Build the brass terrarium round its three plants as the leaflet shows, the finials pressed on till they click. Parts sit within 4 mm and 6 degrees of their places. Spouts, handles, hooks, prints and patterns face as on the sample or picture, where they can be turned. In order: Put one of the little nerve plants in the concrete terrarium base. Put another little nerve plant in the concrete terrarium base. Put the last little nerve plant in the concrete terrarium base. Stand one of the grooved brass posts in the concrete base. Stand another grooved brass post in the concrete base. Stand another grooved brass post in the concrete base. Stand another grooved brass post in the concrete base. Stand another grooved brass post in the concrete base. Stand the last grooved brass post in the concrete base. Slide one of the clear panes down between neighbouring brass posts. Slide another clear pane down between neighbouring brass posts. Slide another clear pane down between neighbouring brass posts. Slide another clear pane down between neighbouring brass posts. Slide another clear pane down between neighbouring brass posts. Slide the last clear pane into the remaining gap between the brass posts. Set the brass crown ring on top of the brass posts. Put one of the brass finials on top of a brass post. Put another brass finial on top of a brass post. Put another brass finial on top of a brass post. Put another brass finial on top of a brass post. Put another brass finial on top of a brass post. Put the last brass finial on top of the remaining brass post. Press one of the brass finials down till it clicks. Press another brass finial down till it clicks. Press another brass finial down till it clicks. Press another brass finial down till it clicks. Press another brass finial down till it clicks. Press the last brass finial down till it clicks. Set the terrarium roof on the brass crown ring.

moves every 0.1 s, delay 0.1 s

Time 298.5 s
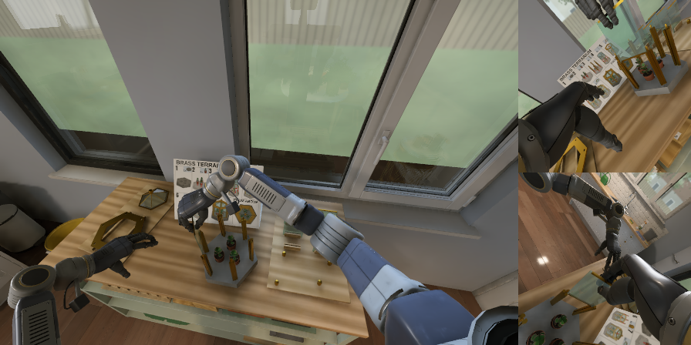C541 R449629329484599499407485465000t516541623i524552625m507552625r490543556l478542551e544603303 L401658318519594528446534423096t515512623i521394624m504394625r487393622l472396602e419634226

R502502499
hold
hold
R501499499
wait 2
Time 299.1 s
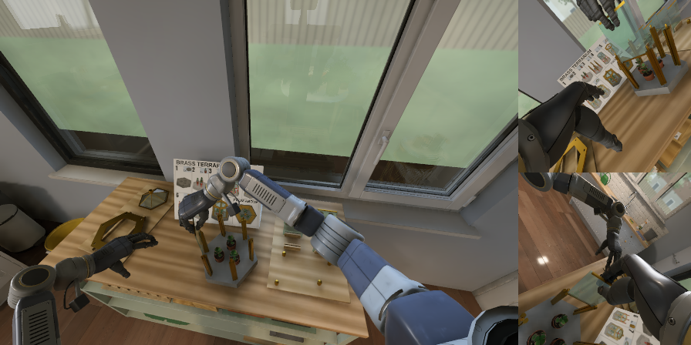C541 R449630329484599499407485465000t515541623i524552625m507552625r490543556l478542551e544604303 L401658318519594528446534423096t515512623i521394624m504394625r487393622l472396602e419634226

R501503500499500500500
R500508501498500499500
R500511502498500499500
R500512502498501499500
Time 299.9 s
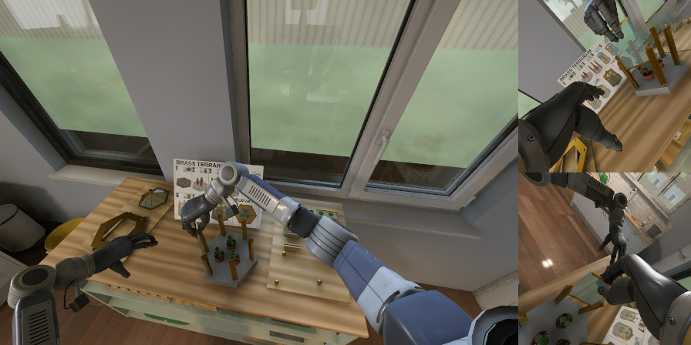C541 R449640331487599493407485467000t515541623i524552625m507552625r490543556l478542551e540605302 L401658318519594528446534423096t515512623i521394624m504394625r487393622l472396602e419634226

R501525499
R502526499
R502527499
R501525499
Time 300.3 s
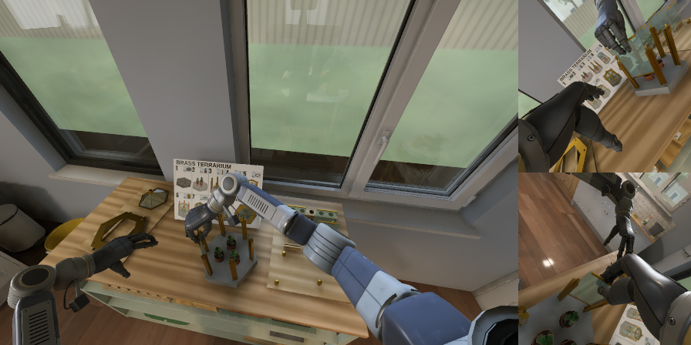C541 R449651331487599493407485467000t515541623i524552625m507552625r490543556l478542551e539608299 L401658318519594528446534423096t515512623i521394624m504394625r487393622l472396602e419634226

R501520499
R501514499
R501507499
hold
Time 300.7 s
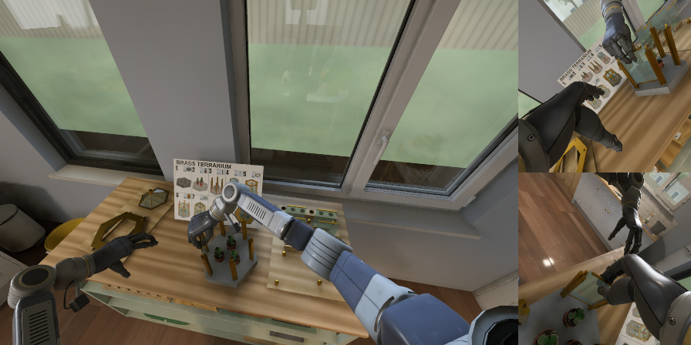C541 R449658331487599493407485467000t515541623i524552625m507552625r490543556l478542551e538610297 L401658318519594528446534423096t515512623i521394624m504394625r487393622l472396602e419634226

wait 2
R502500499
R502502499
R501503499
R501503498
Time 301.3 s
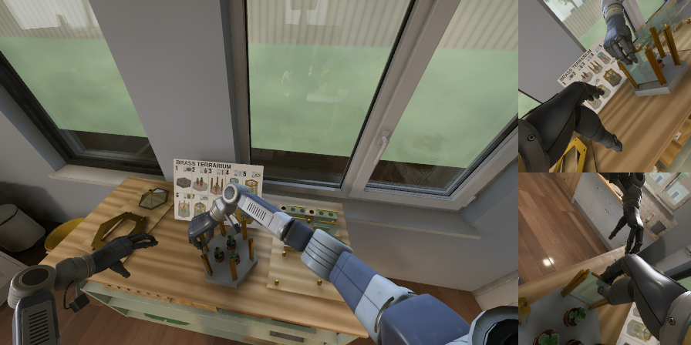C541 R449659331486599493407485467000t515541623i524552625m507552625r490543556l478542551e538610297 L401658318519594528446534423096t515512623i521394624m504394625r487393622l472396602e419634226

R501504499499501500500
R501504499e499497502
R501503499500500500500
R502503499
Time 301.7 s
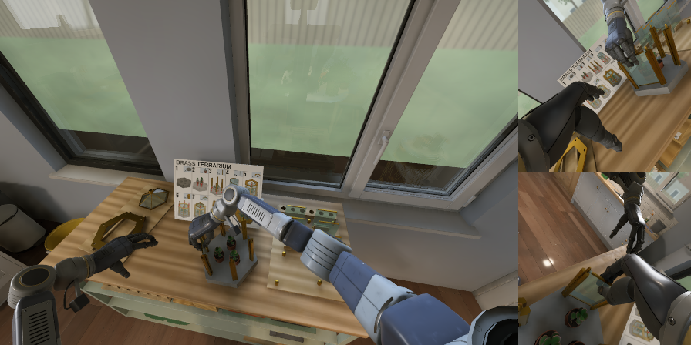C541 R449661331487599493407485468000t515541623i524552625m507552625r490543556l478542551e538610297 L401658318519594528446534423096t515512623i521394624m504394625r487393622l472396602e419634226

R502504498
R501503498
R501501499
hold
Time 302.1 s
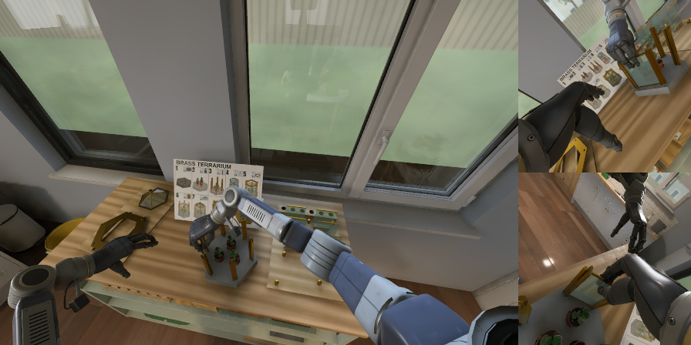C541 R449663331487599493407485468000t515541623i524552625m507552625r490543556l478542551e537610297 L401658319519594528446534423096t515512623i521394624m504394625r487393622l472396602e419634226

hold
Rt504532483i495481490m498483490
R501499499t501512496i498493497m499494497
R501498499t500499500i500501500m500501500
Rt500498500i500502500m500502500
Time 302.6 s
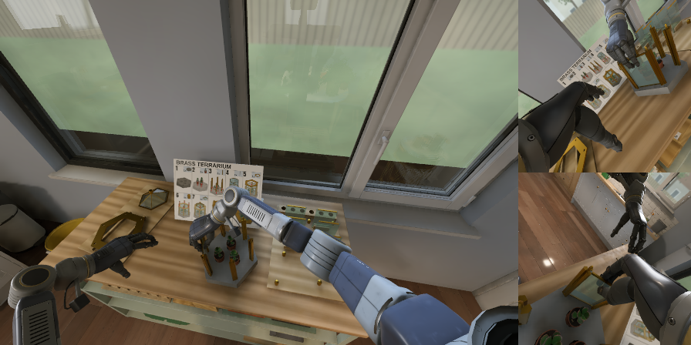C541 R449663331487599493407485468000t515540624i524552625m506552625r490543556l478542551e537610297 L401658319519594528446534423096t515512623i521394624m504394625r487393622l472396602e419634226

R501497499t500497500i500503500m500503500
R501495499t500497500i500504500m500504500
R502491499t500489500i500512500m500512500r500498504l500499502
R502487499t500491500r500499503l501498505
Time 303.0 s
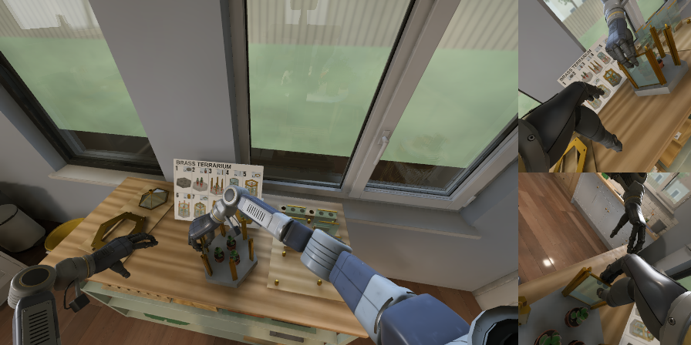C541 R449661331487599493407485468010t515534624i524559625m506559626r490543557l478541552e538610297 L401658318519594528446534423096t515512623i521394624m504394625r487393622l472396602e419634226

R501480498r500498507l500499504
R502474499500501500500r500499504
R510472500500504500500r500500504l500500502
R519473501500508500500r500500502
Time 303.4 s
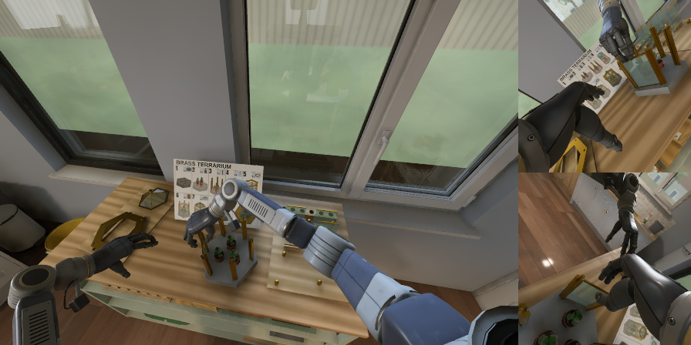C541 R450651331487599493406485470024t515528624i524566625m506567626r490541563l478540556e541609298 L401658318519594528446534423096t515512623i521394624m504394625r487393622l472396602e419634226

R528480501500513500500r500500502l501500502
R533488501500516500500r500500502e535514489
R536493502500518500500r500500502l500500501
R538495502500519500500r500499501
